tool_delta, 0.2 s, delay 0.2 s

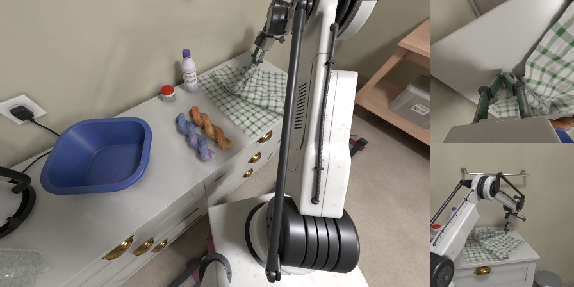R 210 552 830, -25 96 -12, 42 0 -91, 3. Camera 1386, 0 86 52, 100 0 0

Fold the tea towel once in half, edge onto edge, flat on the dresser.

R536469459499511490497
